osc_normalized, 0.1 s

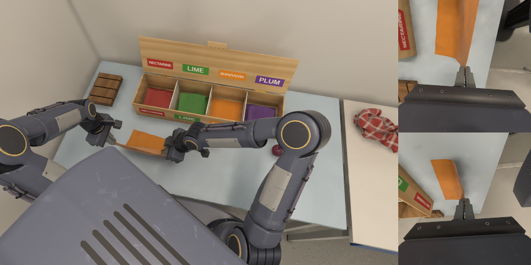R 334 127 153, 0 54 -84, -100 0 0, 2. L 333 343 154, 0 -11 -99, -100 0 0, 2. Base. Camera 37 -58 1003, 42 8 -90, 19 -98 0

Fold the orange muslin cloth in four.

[-0.025, 0.000, -0.021, -0.009, -0.003, 0.001, 1.00, -0.024, 0.001, -0.027, 0.000, 0.000, 0.000, 1.00, 0.000, 0.000, 0.000]
